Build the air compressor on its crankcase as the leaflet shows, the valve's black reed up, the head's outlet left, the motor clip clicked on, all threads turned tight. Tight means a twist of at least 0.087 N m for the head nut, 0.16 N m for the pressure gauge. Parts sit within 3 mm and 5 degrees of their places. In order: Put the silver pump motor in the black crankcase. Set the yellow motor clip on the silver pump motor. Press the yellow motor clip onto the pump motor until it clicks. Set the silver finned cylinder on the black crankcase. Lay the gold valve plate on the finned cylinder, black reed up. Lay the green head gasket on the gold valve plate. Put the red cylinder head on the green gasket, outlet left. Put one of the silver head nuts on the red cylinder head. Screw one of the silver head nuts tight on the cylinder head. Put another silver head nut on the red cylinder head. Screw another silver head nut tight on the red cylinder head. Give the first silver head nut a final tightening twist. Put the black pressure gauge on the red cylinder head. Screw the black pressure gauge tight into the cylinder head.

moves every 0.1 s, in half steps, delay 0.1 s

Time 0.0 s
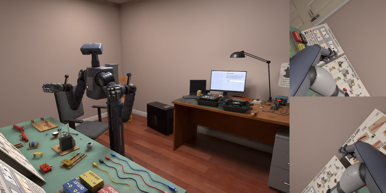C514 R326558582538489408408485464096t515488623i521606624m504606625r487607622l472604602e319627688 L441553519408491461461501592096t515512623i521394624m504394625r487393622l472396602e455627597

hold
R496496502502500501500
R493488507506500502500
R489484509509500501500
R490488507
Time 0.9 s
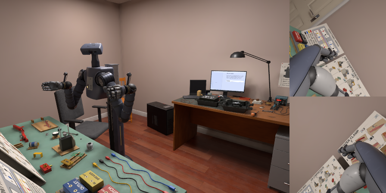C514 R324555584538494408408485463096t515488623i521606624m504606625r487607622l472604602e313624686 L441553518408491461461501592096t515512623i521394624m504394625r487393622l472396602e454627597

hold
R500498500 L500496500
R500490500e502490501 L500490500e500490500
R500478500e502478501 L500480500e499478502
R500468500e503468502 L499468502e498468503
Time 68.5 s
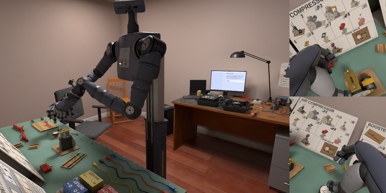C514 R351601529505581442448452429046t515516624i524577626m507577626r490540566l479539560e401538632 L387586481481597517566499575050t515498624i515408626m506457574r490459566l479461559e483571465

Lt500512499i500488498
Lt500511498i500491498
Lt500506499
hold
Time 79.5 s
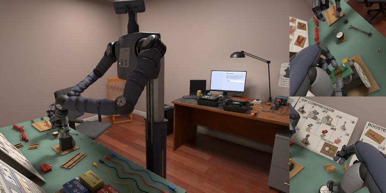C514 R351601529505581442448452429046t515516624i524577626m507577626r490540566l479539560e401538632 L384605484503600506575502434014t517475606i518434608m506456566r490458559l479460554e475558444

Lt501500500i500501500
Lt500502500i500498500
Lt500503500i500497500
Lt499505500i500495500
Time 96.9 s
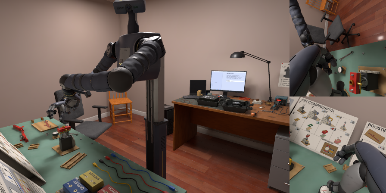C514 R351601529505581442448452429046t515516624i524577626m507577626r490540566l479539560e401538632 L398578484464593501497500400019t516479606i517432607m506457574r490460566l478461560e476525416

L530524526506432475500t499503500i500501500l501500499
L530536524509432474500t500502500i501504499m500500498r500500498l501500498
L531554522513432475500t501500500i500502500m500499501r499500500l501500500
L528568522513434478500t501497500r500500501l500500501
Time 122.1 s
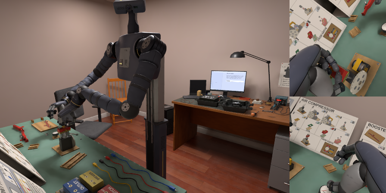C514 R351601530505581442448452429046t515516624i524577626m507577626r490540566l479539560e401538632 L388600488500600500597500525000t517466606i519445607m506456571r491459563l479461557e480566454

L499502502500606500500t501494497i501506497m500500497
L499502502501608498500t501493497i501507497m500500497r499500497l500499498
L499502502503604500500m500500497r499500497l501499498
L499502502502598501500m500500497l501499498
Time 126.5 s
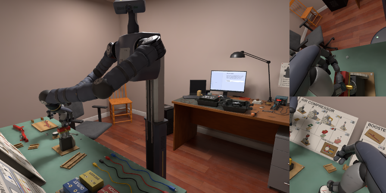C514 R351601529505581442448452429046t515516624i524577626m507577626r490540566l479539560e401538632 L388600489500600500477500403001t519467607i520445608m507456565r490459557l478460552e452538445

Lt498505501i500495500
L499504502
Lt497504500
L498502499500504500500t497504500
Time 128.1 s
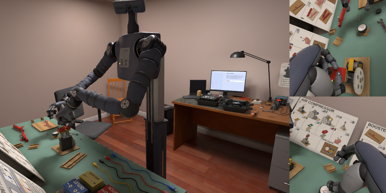C514 R351601529505581442448452429046t515516624i524577626m507577626r490540566l479539560e401538632 L388600488501600500599499485005t517468606i518439608m507457573r490460565l479461557e481560444

L502500501499434502500t500502500i500505500
Li501505500
L500502497498500499500t500501500i500502499
L501502498498504499500t501496498i501503497m500500499r500499499l500500499
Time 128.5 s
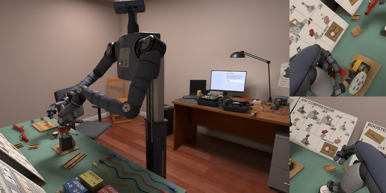C514 R351601530505581442448452429046t515516624i524577626m507577626r490540566l479539560e401538632 L388600488500600500594500534001t517468606i519445609m507457574r490460566l479461559e481567457

L501500498500504500500t501493497i501504496m500500497r500500497l501500497
L502498501500514500500
L499500502500554500500t500496498i500504498m500500497r500500497l501499497
L498500503500592500500t500499499i500502499m500500497r500500497
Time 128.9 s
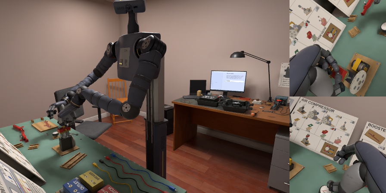C514 R351601529505581442448452429046t515516624i524577626m507577626r490540566l479539560e401538632 L388601488501600500596499528000t518466606i519444607m507457571r491460563l479461557e481567455

L497500500500608500500m500500497l500500498
L497500500502608501500t501498499i501504498m500500497r499500497l500500498
L498500503502604501500t500497498m500500497l500500498
L498500503503600500500t500496497i501505497m500500497r500499498l500499498
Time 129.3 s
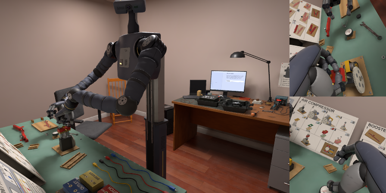C514 R351601529505581442448452429046t515516624i524577626m507577626r490540566l479539560e401538632 L388601488500600499586499449000t518466606i519444607m507457567r490460560l479460554e478556440

L499500504503600500500t500495497i501506497r500499498l500499498e438444488
L499500504502602501500m500499498
L499500504500604500500r500499498l500499499
L499502504501610498500l500499499
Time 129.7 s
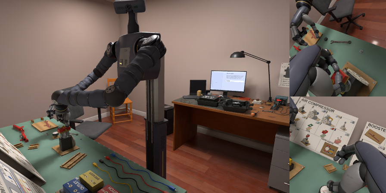C514 R351601529505581442448452429046t515516624i524577626m507577626r490540566l479539560e401538632 L388601489499600499528499404000t518466606i519445607m507456564r490459557l479459552e466545436

L498500506501590498500t500497499i501503499r500499500
L498500506501548498500t499500500i500501500m500501501r500501501l500501501e458476532
L499500504500518500500t499502500i499498500l500501501
L500498503500510500500t498503500i499496500
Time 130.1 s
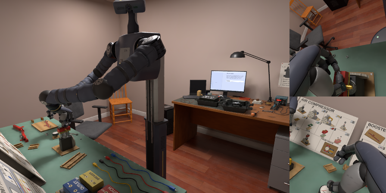C514 R351601529505581442448452429046t515516624i524577626m507577626r490540566l479539560e401538632 L388600489500600500478500402001t520466606i519445607m507456564r490459557l478459551e453539445

L499498502500480500500t499504501i500496500
R499500502 L496500499498430499500t499503500i500497500
L497502498500398497500
L502498497503390500500i499498500m500500501r500500501l501500501e584538451
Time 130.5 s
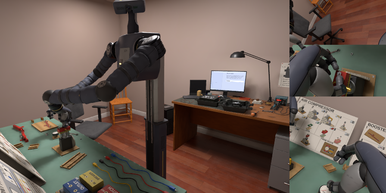C514 R351601530505581442448452429046t515516624i524577626m507577626r490540566l479539560e401538632 L387600490500600499498499400006t519470607i519441607m507457564r490460558l478459552e457541441

L504498498502392501500t499498500i499498500m500500505r500500502l500500502e586560483
R501500498 L502498497500396503500m500500506r500499505l501501505e576564507
R500500500 L500500497499398502500m499500506r500500504
L498500499499398502500i500499500m499500505r500501503l500500503
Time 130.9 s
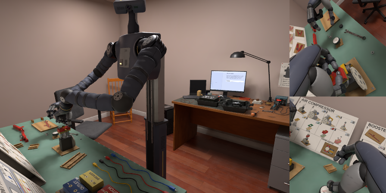C514 R351601529505581442448453429046t515516624i524577626m507577626r490540566l479539560e401538632 L388600488501600500570499428006t518469606i518439607m507457569r490460560l478460554e474551437

R499502502 L500500500499394502500t500499500i500501500r500500504l500501503
L501500498499388502500t500495500i501504500m500499502
L501502498499386502500
L503502500499418502500i501505500
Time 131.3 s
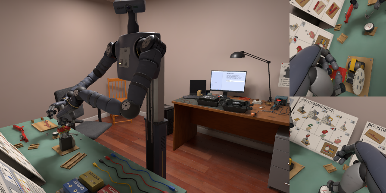C514 R351601529505581442448452429046t515516624i524577626m507577626r490540566l479539560e401538632 L388600488500600501600500509002t518466606i519440608m506457574r491460566l479461559e481563447

L500502500497464500500t500502500i500505500
L498502499498494499500i500505500
R500500497 L498502499498504499500t500500499i499500499
L501502498498506499500t500496498i500502498m500500498r500500498l500499499
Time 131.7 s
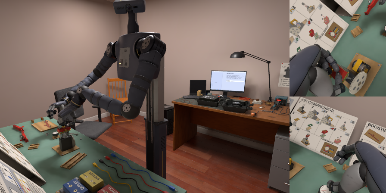C514 R351601529505581442448452429046t515516624i524577626m507577626r490540566l479539560e401538632 L388600488500600500594500533001t517467607i519445608m506456574r491459566l479461559e481567457

L503502500500506500500m500500497r499500497l501499498
L500500500500536500500t500496499i500503499m500500497l501500497
L498502503500580500500i501504498m500500497r500500497l500500497
L497502500500604500500t501495498i501505498m500500497r500500497
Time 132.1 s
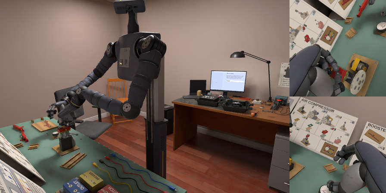C514 R351601530505581442448452429046t515516624i524577626m507577626r490540566l479539560e401538632 L388601488500600499599500513000t517466606i519444607m506456571r490460563l479461557e481566454

L497502500501608498500t501494497m500500497r500500497l500500498
L497502500501606498500t501493497i501506498m500500497r500500497l501499498
L498502503502602501500i501506497m500500497l501499498
L498502503502600501500m500500497r500499498l500499498
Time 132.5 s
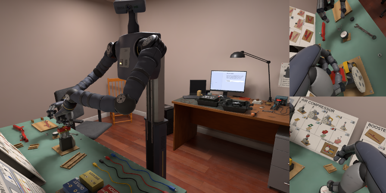C514 R351601529505581442448452429046t515516624i524577626m507577626r490540566l479539560e401538632 L388601489501600499579499439000t518466606i519445607m506456567r490460559l479460554e477554438

L498502503503600500500e433450501
L498502503501602498500t500492496i501506497m500499498r500499498l500499498
L498502503501608498500
L498502506501602498500t500494498i501504498
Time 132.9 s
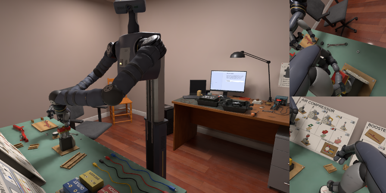C514 R351601529505581442448452429046t515516624i524577626m507577626r490540566l479539560e401538632 L388601489500600499527499404001t518466606i519445607m506456564r490459558l478459552e464544438

L498500506503566500500t500498499i500501499m500501500r500500501l500500501
L499500504502528501500t500501500i500499500m500501501l500501501
L499502504500508500500t499502500i499497500
Lt499504501i500496500
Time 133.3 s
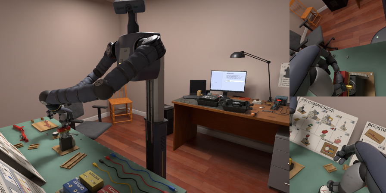C514 R351601529505581442448452429046t515516624i524577626m507577626r490540566l479539560e401538632 L388601489499600500477500403001t520467606i519445607m506456564r490459558l478459552e453539446

Lt499504501i500496500
Lt498503500
Lt498503500
L498498499500504500500t497502500
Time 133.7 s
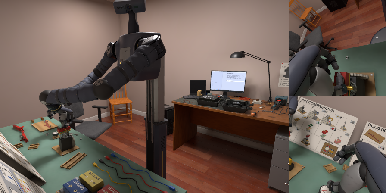C514 R351601529505581442448452429046t515516624i524577626m507577626r490540566l479539560e401538632 L388601490500600500477500403006t520470606i519440607m506456565r490459558l478460552e453539446

L498496499500496500500
L497498498500452500500e535512464
L497502498500408500500t497501500
L501502496501390498500
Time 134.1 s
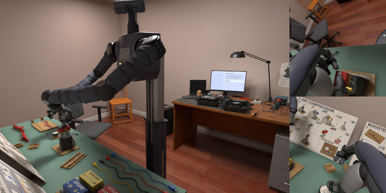C514 R351601530505581442448452429046t515516624i524577626m507577626r490540566l479539560e401538632 L387600490499600499500499400008t518471606i519440607m506456565r490459558l478460552e455540443

L502498497503390500500t500499500i499498500m500500503r500500502l500500502e585554474
L502498497502396501500t501497500m500500506r500501504l501501504e582568502
R500500500 L501500498499398502500m500500506l500501503
L498498499499398502500m500500505r500500504
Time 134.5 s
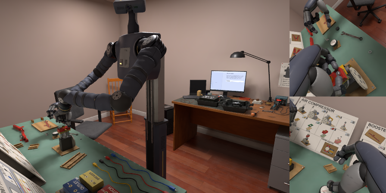C514 R351601529505581442448452429046t515516624i524577626m507577626r490540566l479539560e401538632 L388600488501600500571499429007t517469606i518438607m506456569r490459561l479460555e473551437

R499500502 L498498499499396502500m500501503r500499503l500500502e539558552
L501502498499390502500t500495500i500504500m500500503r500500504l501500504
L503504500499384502500
L503502500499400502500i501504500
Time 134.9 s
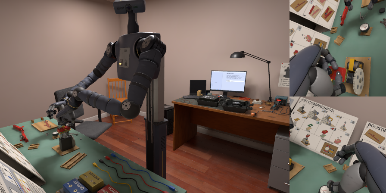C514 R351601529505581442448452429046t515516624i524577626m507577626r490540566l479539560e401538632 L388601488501600500600499500003t517466606i518440607m506457573r490459565l479461559e482563447

L500500500497446500500t500502500i500504500
Lt500503500i500504501
L498502499498502499500i500504500
L501502498500506500500i500505500
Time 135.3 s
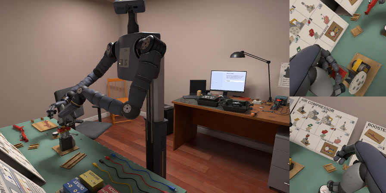C514 R351601530505581442448452429046t515516624i524577626m507577626r490540566l479539560e401538632 L388601488500600500594500534002t517467606i519444608m506457574r490459566l479461560e481568459

Lt500498499i500501499
L502500501500520500500t501496498i501503498m500500498r500500498l500500498
L500502503498564499500t501495498i501504497m500500497r500500497e502474435
L499500502500598500500i501505497m500500497l501500497
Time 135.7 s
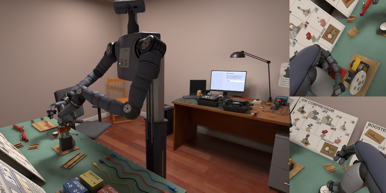C514 R351601530505581442448452429046t515516624i524577626m507577626r490540566l479539560e401538632 L388601488500600500598500520000t518466606i519445608m506456573r490459565l479461559e482568457

L498500499501608498500t500495498i501506496m500500497r500500497
L497502500503606500500i501507496m500500497r500500497l501500498
L497502500502602501500m500500497l500500498
L499500502502600501500t499494497m500500497r499500497l500500498
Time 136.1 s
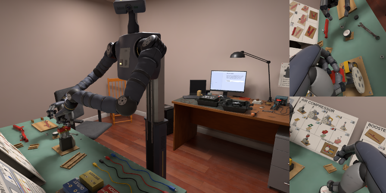C514 R351601529505581442448452429046t515516624i524577626m507577626r490540566l479539560e401538632 L388601489501600499589499454000t519466606i519445608m507456569r491459562l479461556e478556440

L498502503501600498500m500500497l500500498e437446492
L496502502501602498500m500500497r500499497l500499498
L496502502503606500500
L497502505503610500500t499495497i501506497m500500498l500500499
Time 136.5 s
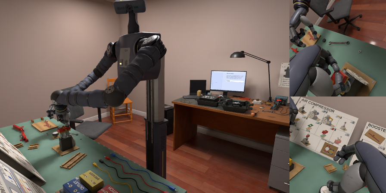C514 R351601529505581442448452429046t515516624i524577626m507577626r490540566l479539560e401538632 L388601489500600499534499406000t519466606i519445608m507456565r490459559l479460553e466545437

L497500505500582500500t500498499i501503499m500499500
L497500505500540500500t500501500i500499500m500500501r500501501l500500501
L498500503501516498500t499502500i500498500l500500501
L499496504t498504501i499496500
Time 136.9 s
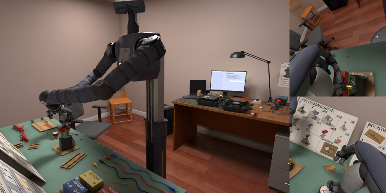C514 R351601529505581442448452429046t515516624i524577626m507577626r490540566l479539560e401538632 L388601489500600500477500403001t520467606i519445608m507456565r491459558l478460553e453540446

L499496502500470500500t498505501i499496500e521506478
L496500499499422502500
L498502496500394500500t499502499
L502500497503390500500i500498500m500500501r500500501l501500501e585546460
